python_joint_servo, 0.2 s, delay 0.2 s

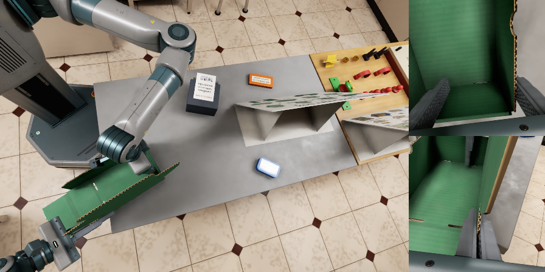R joints 66 43 -67 97 108 -50 -42, 662 -60 31, 13 83 -53, 99 -16 0, 3. L joints 91 29 -87 102 88 -99 -27, 600 138 28, 2 12 -99, -99 16 0, 96. Torso joints 546. Base. Camera 775 119 769, -11 30 -95, 70 70 14
right.servo_j([1.147, 0.745, -1.162, 1.687, 1.890, -0.881, -0.742])
right.gripper.move(0.003)
left.servo_j([1.581, 0.509, -1.513, 1.779, 1.536, -1.736, -0.469])
left.gripper.move(0.096)
torso.move(0.546)
base.move(0.000, 0.000, 0.000)

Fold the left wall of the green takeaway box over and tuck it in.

right.servo_j([1.149, 0.747, -1.156, 1.674, 1.910, -0.907, -0.774])
right.gripper.move(0.000)
left.servo_j([1.567, 0.474, -1.527, 1.774, 1.514, -1.740, -0.413])
left.gripper.move(0.099)
